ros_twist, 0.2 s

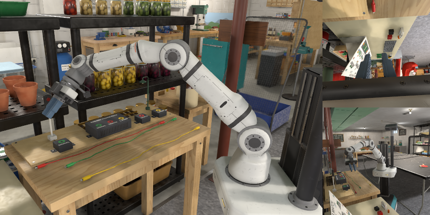R 815 -61 212, 50 49 -71, -71 70 -1, 22. Base. Camera 406 851 592, -1 -94 -35, -100 0 3

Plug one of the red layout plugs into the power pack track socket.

twist: {linear: {x: 0.026, y: -0.002, z: -0.032}, angular: {x: 0.08, y: 0.04, z: -0.19}}
gripper: {position: 0.022}
cmd_vel: {linear: {x: 0.000, y: 0.000}, angular: {z: 0.00}}
